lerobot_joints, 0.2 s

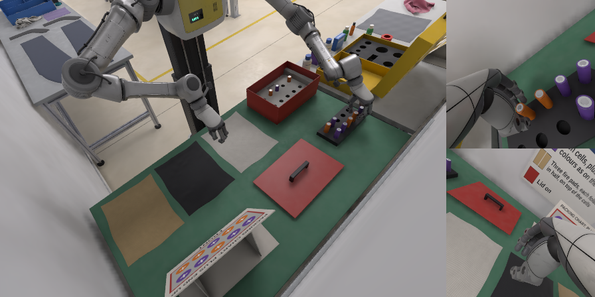R joints 46 74 -92 133 6 -63 100, 491 -272 1003, 0 0 -100, 100 1 0, 30, tips 15 27 134, 26 73 135, 6 74 135, -11 43 71. L joints 39 34 -46 61 31 -44 37, 773 328 887, 0 0 -100, -100 -1 0, 27, tips 15 -29 134, 26 -72 136, 7 -72 135, -11 -43 71. Torso joints 918. Base. Camera 1033 -598 1727, -52 33 -79, 65 76 -11
{"right_j1.pos": 45.7, "right_j2.pos": 73.5, "right_j3.pos": -92.0, "right_j4.pos": 132.6, "right_j5.pos": 5.6, "right_j6.pos": -62.5, "right_j7.pos": 99.9, "right_grip.pos": 29, "right_thumb_x.pos": 14.7, "right_thumb_y.pos": 27.4, "right_thumb_z.pos": 134.3, "right_index_x.pos": 25.8, "right_index_y.pos": 73.4, "right_index_z.pos": 134.9, "right_middle_x.pos": 6.3, "right_middle_y.pos": 73.6, "right_middle_z.pos": 135.0, "right_ring_x.pos": -11.0, "right_ring_y.pos": 43.3, "right_ring_z.pos": 71.3, "left_j1.pos": 38.6, "left_j2.pos": 33.6, "left_j3.pos": -45.6, "left_j4.pos": 61.4, "left_j5.pos": 30.6, "left_j6.pos": -43.6, "left_j7.pos": 37.4, "left_grip.pos": 26, "left_thumb_x.pos": 15.0, "left_thumb_y.pos": -28.9, "left_thumb_z.pos": 133.7, "left_index_x.pos": 25.7, "left_index_y.pos": -72.5, "left_index_z.pos": 135.5, "left_middle_x.pos": 6.6, "left_middle_y.pos": -72.4, "left_middle_z.pos": 135.3, "left_ring_x.pos": -10.8, "left_ring_y.pos": -43.4, "left_ring_z.pos": 71.3, "t1.pos": 917.9, "forward.pos": 0.0, "left.pos": 0.0, "turn_left.pos": 0.0}

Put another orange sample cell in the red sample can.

{"right_j1.pos": 45.7, "right_j2.pos": 73.5, "right_j3.pos": -92.0, "right_j4.pos": 132.6, "right_j5.pos": 5.6, "right_j6.pos": -62.5, "right_j7.pos": 99.9, "right_grip.pos": 29, "right_thumb_x.pos": 14.2, "right_thumb_y.pos": 26.9, "right_thumb_z.pos": 134.3, "right_index_x.pos": 25.8, "right_index_y.pos": 73.4, "right_index_z.pos": 134.9, "right_middle_x.pos": 6.3, "right_middle_y.pos": 73.7, "right_middle_z.pos": 135.1, "right_ring_x.pos": -11.0, "right_ring_y.pos": 43.3, "right_ring_z.pos": 71.4, "left_j1.pos": 38.6, "left_j2.pos": 33.6, "left_j3.pos": -45.6, "left_j4.pos": 61.4, "left_j5.pos": 30.7, "left_j6.pos": -43.5, "left_j7.pos": 37.3, "left_grip.pos": 25, "left_thumb_x.pos": 14.9, "left_thumb_y.pos": -29.9, "left_thumb_z.pos": 134.2, "left_index_x.pos": 25.7, "left_index_y.pos": -70.5, "left_index_z.pos": 135.5, "left_middle_x.pos": 6.6, "left_middle_y.pos": -70.8, "left_middle_z.pos": 135.3, "left_ring_x.pos": -10.9, "left_ring_y.pos": -43.8, "left_ring_z.pos": 71.4, "t1.pos": 917.9, "forward.pos": 0.0, "left.pos": 0.0, "turn_left.pos": 0.0}
